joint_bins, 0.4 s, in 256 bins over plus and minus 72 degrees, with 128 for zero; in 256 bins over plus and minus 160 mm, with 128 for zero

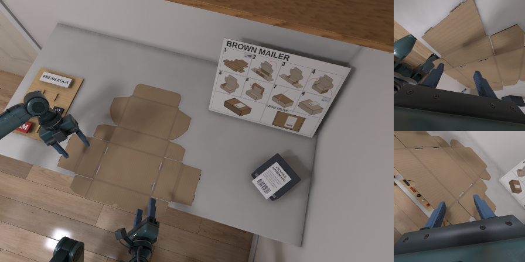R joints 105 73 -124 136 17 -39 31, 465 -200 858, 79 35 -51, 61 -47 64, 65. L joints 96 21 -98 49 129 -93 79, 560 111 881, -29 -42 -86, 78 -63 4, 70. Torso joints 260. Base. Camera 452 -385 1792, 33 12 -93, 36 -93 0

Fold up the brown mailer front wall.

117 131 127 128 92 155 107 152 119 131 137 113 149 120 157 163 128 128 128 128
